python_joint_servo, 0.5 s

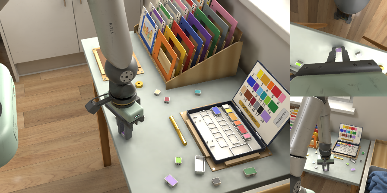R joints 5 41 2 131 -10 8 -16, 406 -20 17, 0 0 -100, -38 93 0, 18. Torso joints 541. Base. Camera 265 -644 726, 23 71 -67, 95 -30 0
arm.servo_j([0.092, 0.723, 0.038, 2.283, -0.167, 0.137, -0.288])
arm.gripper.move(0.018)
torso.move(0.541)
base.move(0.000, 0.000, 0.000)

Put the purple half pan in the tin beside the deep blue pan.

arm.servo_j([0.173, 0.660, 0.128, 2.195, -0.260, 0.298, -0.446])
arm.gripper.move(0.016)
